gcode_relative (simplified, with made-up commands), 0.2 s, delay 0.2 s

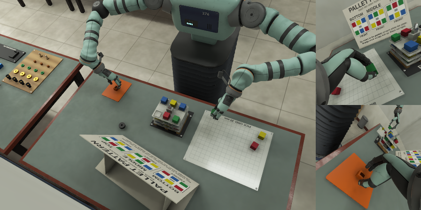R 447 -339 38, 0 0 -100, 6 100 0, 38, tips 12 13 105, 18 64 105, 3 64 105. L 460 209 112, 3 -37 -93, -100 -8 0, 20, tips 12 -22 104, 17 -54 106, 4 -55 105. Base. Camera 1018 314 1008, -46 -32 -83, -44 89 -11

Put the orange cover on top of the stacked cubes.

T1 G91 G1 X0.0 Y0.0 Z0.0 A0.0 B0.0 C0.0 S38.6
T2 G91 G1 X21.8 Y-41.2 Z14.3 A0.0 B-0.4 C-0.9 S5.1
T2 M100 (thumb) 0.3 -1.6 -0.8
